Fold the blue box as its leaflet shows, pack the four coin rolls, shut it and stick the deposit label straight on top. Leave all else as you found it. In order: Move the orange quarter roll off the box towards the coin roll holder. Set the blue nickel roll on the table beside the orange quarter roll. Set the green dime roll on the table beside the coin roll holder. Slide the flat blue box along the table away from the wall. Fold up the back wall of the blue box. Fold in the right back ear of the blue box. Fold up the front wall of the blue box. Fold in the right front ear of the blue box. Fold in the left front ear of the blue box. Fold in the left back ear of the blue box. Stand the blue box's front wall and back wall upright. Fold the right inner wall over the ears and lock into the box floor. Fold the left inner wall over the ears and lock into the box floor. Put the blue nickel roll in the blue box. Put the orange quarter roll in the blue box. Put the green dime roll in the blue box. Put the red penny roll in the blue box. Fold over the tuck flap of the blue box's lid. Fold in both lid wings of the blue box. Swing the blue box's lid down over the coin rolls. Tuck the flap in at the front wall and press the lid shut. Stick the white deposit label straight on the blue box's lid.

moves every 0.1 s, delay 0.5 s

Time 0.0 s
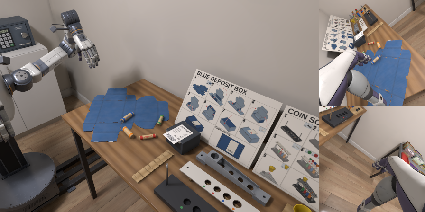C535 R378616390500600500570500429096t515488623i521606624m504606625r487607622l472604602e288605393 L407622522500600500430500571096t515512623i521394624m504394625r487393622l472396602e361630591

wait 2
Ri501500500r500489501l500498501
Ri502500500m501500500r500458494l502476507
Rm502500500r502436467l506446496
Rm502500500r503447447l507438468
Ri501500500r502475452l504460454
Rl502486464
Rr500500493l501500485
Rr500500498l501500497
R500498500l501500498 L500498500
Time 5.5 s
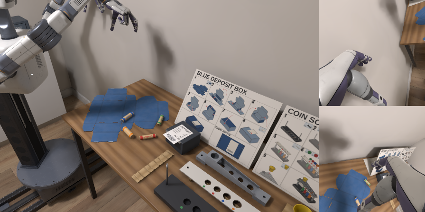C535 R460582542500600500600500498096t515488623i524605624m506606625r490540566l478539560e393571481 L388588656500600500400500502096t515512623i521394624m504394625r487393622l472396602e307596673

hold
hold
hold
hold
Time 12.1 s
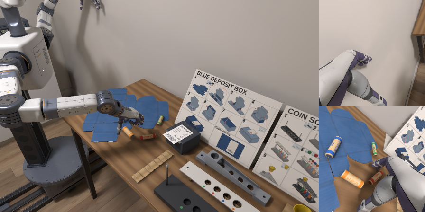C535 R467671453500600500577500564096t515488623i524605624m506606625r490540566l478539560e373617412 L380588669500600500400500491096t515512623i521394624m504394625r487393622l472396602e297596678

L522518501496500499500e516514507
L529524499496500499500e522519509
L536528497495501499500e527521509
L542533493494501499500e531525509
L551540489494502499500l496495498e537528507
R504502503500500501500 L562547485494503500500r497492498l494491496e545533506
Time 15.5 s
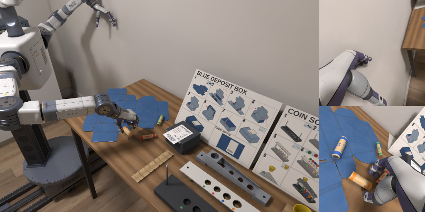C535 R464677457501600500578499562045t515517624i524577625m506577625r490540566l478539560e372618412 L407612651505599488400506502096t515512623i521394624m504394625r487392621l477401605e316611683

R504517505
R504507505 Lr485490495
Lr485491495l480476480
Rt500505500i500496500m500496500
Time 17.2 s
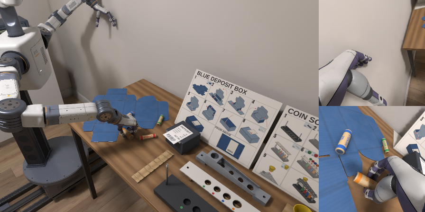C535 R463686458501600500578499563027t515525624i524566625m506566625r490540566l478539560e373621412 L407612651506599488400506502096t515512623i521394624m504394625r488394621l477402605e316611683

Ri500496500m501500500
Ri500495500
Rt500506499i500499499m500498499
Rt501514497i499496498m499494498r500500498l501500498 Ll483476481
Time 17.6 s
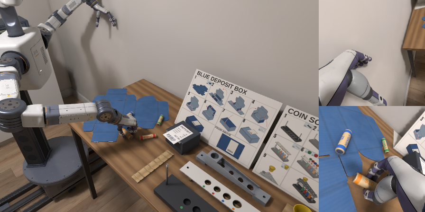C535 R463686458501600500578499563024t515522624i524561625m506562625r490540566l478539560e373621412 L407612652506599488400506502096t515512623i521394624m504394625r488393622l477402605e316611683

Rt502522495i498494497m499491497r500500497
Rt502522495i498491497m500491497l501500497
R504500505i498490497m500490496r500500497l501500497
R504491505r500500497
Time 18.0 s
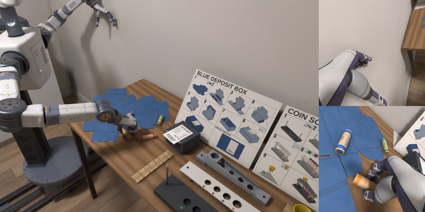C535 R463686458501600500578499563023t515521624i524558626m507561625r490540566l478539560e373621412 L407612652506599488400506502096t515512623i521394624m504394625r488393622l477402605e316611683

R504481506i498489496r500500497l501500498 Lr484491496
R505474506r500500497l500500498
R504476506
R504484505r500501497l500500498
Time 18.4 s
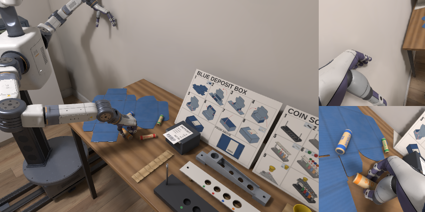C535 R463686458501600500578499563020t515525624i523559625m506560625r490540564l479539557e373621412 L407612652506599488400506502096t515512623i521394624m504394625r488393622l477402605e316611683

hold
Rr500501498l500501498
hold
hold
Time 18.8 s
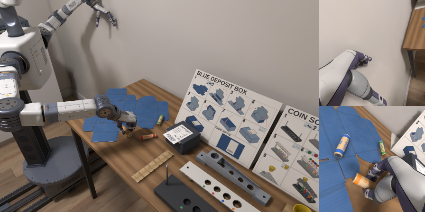C535 R463677458501600500578499563020t515525624i523559625m507560625r490540560l479539554e372619412 L407612652506599488400506502096t515512623i521394624m504394625r488393622l477402605e316611683

Rr500501499l500501499 Ll482476481
hold
R506500507
R507501509t501520494i499490496r499501499l500501499 Lr484492496
R507501510
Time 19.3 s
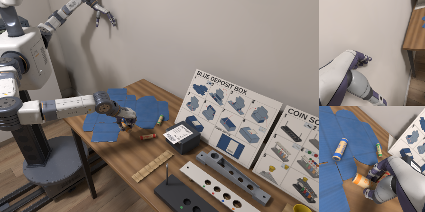C535 R463675458501600500578499563020t515525624i523559625m507560625r490541557l478541552e372618412 L407612651506599488400506502096t515512623i521394624m504394625r488393622l477402605e316611683

R506501509
hold
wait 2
R503500489500512501500
R502499473500523501500
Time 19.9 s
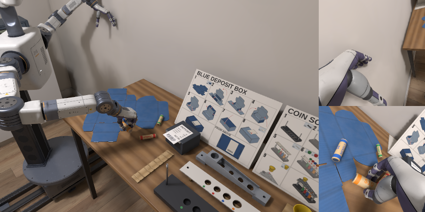C535 R464675459501600500578499562020t515525624i524559625m507560625r490542556l478542551e373618412 L408612652506599488400506502096t515512623i521394624m504394625r488393622l477402605e316611683

R501499464499529500500
R502498465499529500500e481493490 Lr484492495
R502498465499529501500
R502498465499528501500
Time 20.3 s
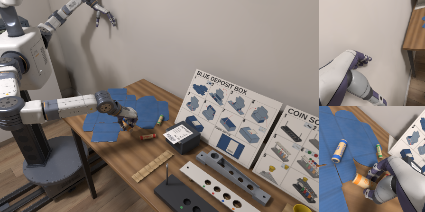C535 R465676458500600500581500559020t515525624i524559625m507560625r490542556l478542551e372618412 L408612652506599488400506502096t515512623i521394624m504394625r488393622l477402605e316611683

R501499466499528501500
R501500466499528500500
R502504472499524500500 Lr484490495
R503510480499518501500
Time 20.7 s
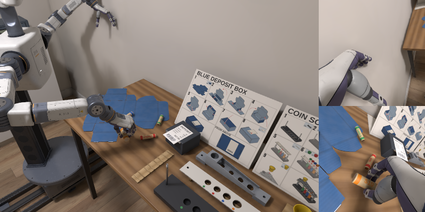C535 R464675441501600501598499521020t515525624i524559625m507560625r490542556l478542551e364616408 L408612652506599488400506502096t515512623i521394624m504394625r488395622l477402605e316611683

R503519490499511501500 Lr484489495
R503525499
R504522504
R504514506499500501500
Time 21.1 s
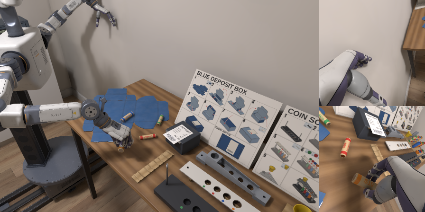C535 R463676425501600501599499483020t515525624i524559625m507560625r490542556l478542551e360616406 L408612652506599488400506502096t515512623i521394624m504394625r487395622l477402605e316611683

R504506506
Lr484489495
hold
hold
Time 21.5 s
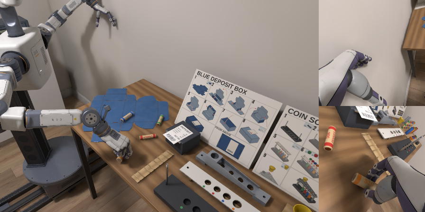C535 R463685421501600501597500474020t515525624i524559625m507560625r490542556l478542551e361618406 L407612652506599488400506502096t515512623i521394624m504394625r487394622l477402605e316611683

R504502505t501510498i499495499m499495498
Rt500500501i500500501m500499500
Rt500498500i500502500m500502500 Ll481476481
Rt500496500i500504500m500505500
Rt500494499i501512500m500512500r500499502l500499501
Ri500512500m500511500r501497503l501497503
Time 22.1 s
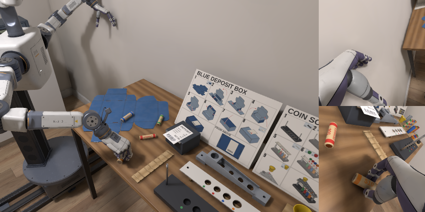C535 R463686421500600500597500474020t515524624i524558625m507560625r490542556l478542551e362618407 L407612652506599488400506502096t515512623i521394624m504394625r487393622l477402605e316611683

R504499505t500501500i500508500m500507500r500499506l500499504
Rt500504500r500499504l501498504
R504490506r500500503l501499506
R504473508i499500500r500500502
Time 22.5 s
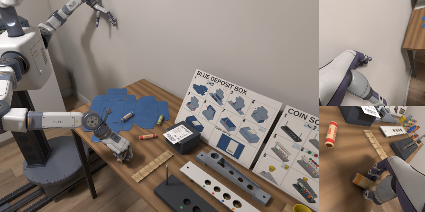C535 R463686421500600500597500474033t515519624i525566626m507567625r490542557l478541551e362619407 L407612652506599488400506502096t515512623i521394624m504394625r487394622l477402605e316611683

R502466518499502500500t500498500i499504500m500503500r500500502
R500472536499505501500r500500502
R497484553499508501500i500503500r500500502e513494504
R497492565499510501500r500500502e521495508
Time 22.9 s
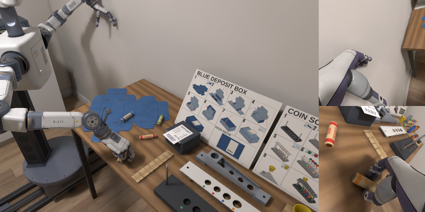C535 R463685421500600500597500474036t515521624i524571626m507572625r490540562l478539556e362618407 L407612652506599488400506502096t515512623i521394624m504394625r487394622l477402605e316611683

R495496572499511501500r500500502e529497513
R495499574499511501500e535500517
R495498573500511501500e539499522
R495499573500511501500
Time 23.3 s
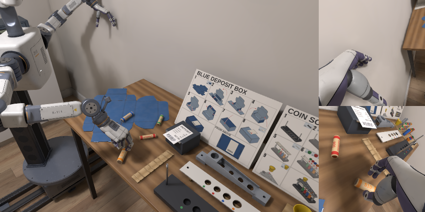C535 R461674432500600500595500468040t515519624i523575626m507574625r490540564l479539559e363616407 L407612652506599488400506502096t515512623i521394624m504394625r487394622l477402605e316611683

R495498574499511501500
R495499573499511501500
R497499559499508501500e537500535
R501501532500504501500e518498519
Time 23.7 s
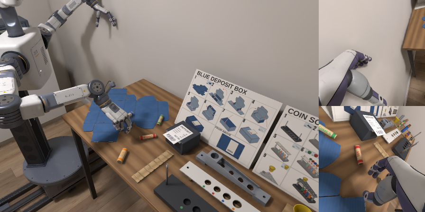C535 R457672459501600500589499453041t515519624i524575626m507575625r490540566l479539559e376615414 L407612652506599488400506502096t515512623i521394624m504394625r487393622l477402605e316611683

hold
Ll480476481
hold
hold
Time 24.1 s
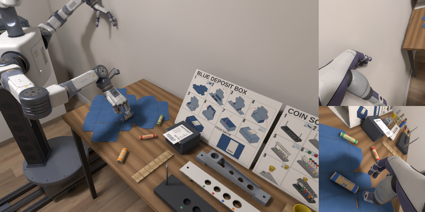C535 R453671487501600500581499441041t515519624i524575626m507575625r490540566l479539559e394616428 L407612652506599488400506502096t515512623i521394624m504394625r488394622l477402605e316611683

hold
R511511511
R517521516
R517527516
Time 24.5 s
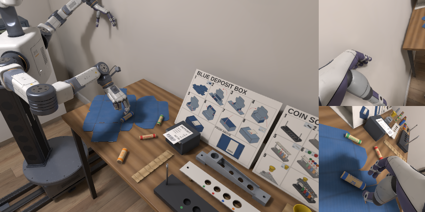C535 R453671487501600501580500440041t515519624i524575626m507575625r490540566l479539559e395616430 L407612652506599488400506502096t515512623i521394624m504394625r487394622l477402605e316611683

R513526512
R508525508
R505523506
R504515505
R504506505
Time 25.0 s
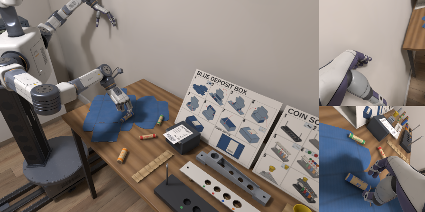C535 R457677490500600501580500440041t515519624i524575626m507575625r490540566l479539559e398619433 L407612652506599488400506502096t515512623i521394624m504394625r487394622l477402605e316611683

Lr485489495
Rt500505500i500494500m500495500
hold
Ri500494500m500495500
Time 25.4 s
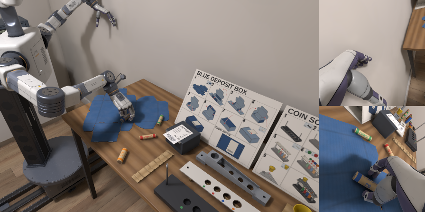C535 R458685491501600501580500440041t515519624i524575626m507575625r490540566l479539559e399623435 L407612652506599488400506502096t515512623i521394624m504394625r487394622l477402605e316611683

Rt500504500i500494500m500495500
Rt500504500i500494500m500495500
Ri500494500m500495500 Lr485490495
Rt500504500i500494500m500495500
Rt500504500i500494500m500495500
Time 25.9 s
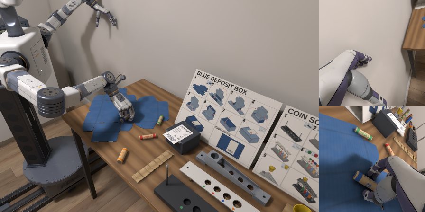C535 R458685491501600501580500440032t515523624i524570626m507570625r490540566l479539559e399623435 L407612652506599488400506502096t515512623i521394624m504394625r487393622l477402605e316611683

Rt500504500i500499499m500495500
Rt500501500i500497499m500499500
Rt501508498i499494498m499497498r500500499l500500499
Rt501516495i498490497m499494496r500500497l500500498
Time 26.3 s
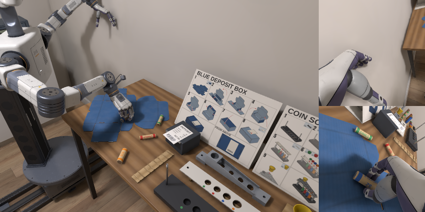C535 R458685491501600501580500440021t515527624i524563626m507564625r490540566l479539559e399623435 L407612652506599488400506502096t515512623i521394624m504394625r487393622l477402605e316611683

R504501505t502521493i498488496m499491496l501500497
R504492505r500500497
R504482505i498488496r500500497l501501497e501488500
R504475506m500491496r500500497 Ll480476481
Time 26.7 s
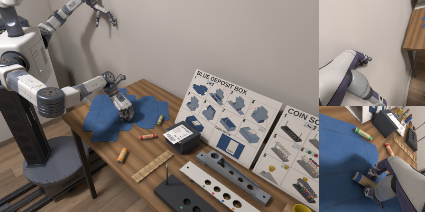C535 R458685491501600501580500440020t515528625i524562626m507562626r490540566l479539559e399623435 L407612652506599488400506502096t515512623i521394624m504394625r488393622l477402605e316611683

R504476506r500500497l500500498
R504485505r500500497l500500498
Lr485490494
R504501505
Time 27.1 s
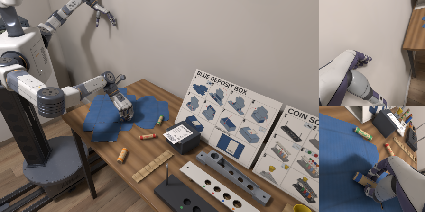C535 R458682491501600501580500440017t515530624i524561626m506562625r490540562l479539556e399621434 L407612652506599488400506502096t515512623i521394624m504394625r487393622l477402605e316611683

Rr500501498l500501498
hold
R508501492499495501500
R516501466499485501500r499501499l500501499
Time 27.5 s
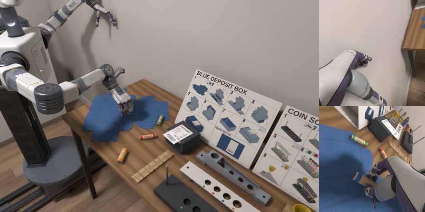C535 R458675491501600501580500440017t515530624i524561626m506561625r490540559l479539554e398618434 L407612652506599488400506502096t515512623i521394624m504394625r488393622l477402605e316611683

R521500445499477501500e458494456
R523500437499474500500e454495458 Lr484488495
R523500438499473500500r500502499l500501500e457497466
R523500437499473500500e462499473 Lr484488495
R522501441500475500500e472500482 Lr484488494
